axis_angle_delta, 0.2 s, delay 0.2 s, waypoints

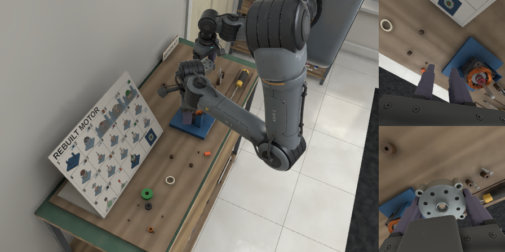R 330 -174 144, 0 0 -100, -33 -94 0, 76. L 263 115 164, 0 -1 -100, 43 -90 1, 29. Base. Camera -37 849 1087, 23 -59 -78, -90 -44 6

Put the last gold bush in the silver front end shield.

right position: -2.5 8.9 3.4; rotation: 0.01 0.01 1.00 14.8; gripper: 6.5
left position: -1.2 9.4 -3.8; rotation: 0.94 -0.09 0.34 0.3
base: 0.0 0.0 0.0
